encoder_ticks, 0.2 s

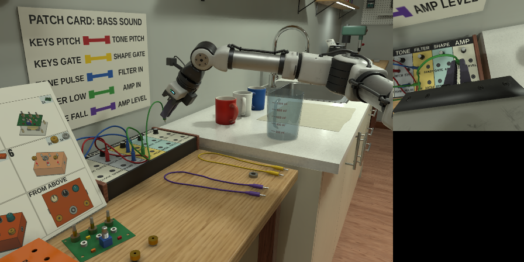R joints 63 97 -86 81 83 -60 18, 919 -226 97, 61 -2 -79, 4 -100 5, 8. Torso joints 617. Base. Camera 339 546 342, 50 -81 -30, -85 -52 0
2769,3155,1073,2974,2987,1365,2257,8,617,0,0,2048

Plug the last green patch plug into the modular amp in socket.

2785,3112,1060,3005,2912,1439,2332,0,618,0,0,2048
